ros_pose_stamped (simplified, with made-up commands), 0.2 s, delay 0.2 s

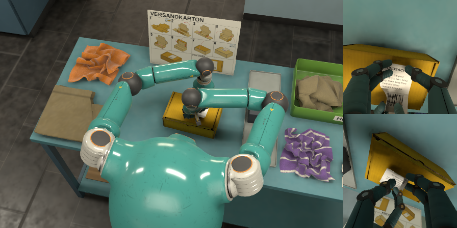R 402 -19 919, 36 -2 -93, -43 88 -18, 18, tips 0 -17 146, 12 20 147, -12 16 147. L 485 -33 891, 0 2 -100, 0 -100 -2, 25, tips 0 19 143, 12 -24 145, -12 -22 144. Base. Camera -467 -176 2287, 52 16 -84, 22 -97 -5
right_pose: {position: {x: 0.4018, y: -0.0189, z: 0.9193}, orientation: {x: -0.236, y: 0.955, z: -0.052, w: 0.174}}
right_gripper: {position: 0.0181}
right_thumb: {thumb_x: 0.0000, thumb_y: -0.0169, thumb_z: 0.1458}
right_index: {index_x: 0.0115, index_y: 0.0204, index_z: 0.1473}
right_middle: {middle_x: -0.0115, middle_y: 0.0160, middle_z: 0.1468}
left_pose: {position: {x: 0.4848, y: -0.0327, z: 0.8907}, orientation: {x: -1.000, y: -0.002, z: -0.001, w: 0.008}}
left_gripper: {position: 0.0251}
left_thumb: {thumb_x: 0.0000, thumb_y: 0.0190, thumb_z: 0.1427}
left_index: {index_x: 0.0115, index_y: -0.0241, index_z: 0.1453}
left_middle: {middle_x: -0.0115, middle_y: -0.0225, middle_z: 0.1435}
base: {forward: 0.0000, left: 0.0000, turn_left: 0.000}

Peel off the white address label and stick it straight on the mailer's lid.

right_pose: {position: {x: 0.3879, y: -0.0143, z: 0.9322}, orientation: {x: -0.239, y: 0.955, z: -0.045, w: 0.172}}
right_gripper: {position: 0.0200}
right_thumb: {thumb_x: 0.0000, thumb_y: -0.0171, thumb_z: 0.1459}
right_index: {index_x: 0.0115, index_y: 0.0221, index_z: 0.1454}
right_middle: {middle_x: -0.0115, middle_y: 0.0162, middle_z: 0.1469}
left_pose: {position: {x: 0.4855, y: -0.0317, z: 0.8734}, orientation: {x: -1.000, y: -0.003, z: -0.003, w: 0.005}}
left_gripper: {position: 0.0347}
left_thumb: {thumb_x: 0.0000, thumb_y: 0.0257, thumb_z: 0.1453}
left_index: {index_x: 0.0115, index_y: -0.0255, index_z: 0.1468}
left_middle: {middle_x: -0.0115, middle_y: -0.0257, middle_z: 0.1467}
